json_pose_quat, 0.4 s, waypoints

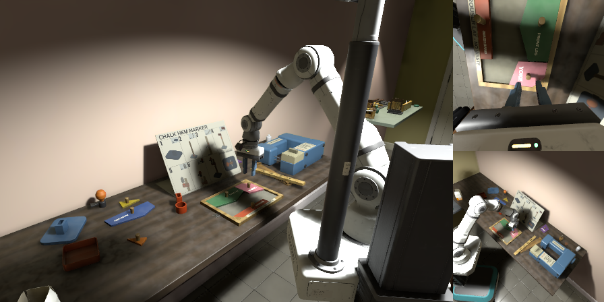R 457 350 93, 0 0 -100, 47 88 0, 30. Base. Camera -663 365 618, 93 7 -36, 8 -100 1
{"arm": {"position": [0.457, 0.350, 0.093], "rotation": [0.000, -0.241, -0.971, 0.000], "gripper": 0.030}, "base": [0.000, 0.000, 0.000]}

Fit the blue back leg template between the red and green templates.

{"arm": {"rotation": [0.000, -0.243, -0.970, 0.001]}, "base": [0.006, 0.000, 0.010]}
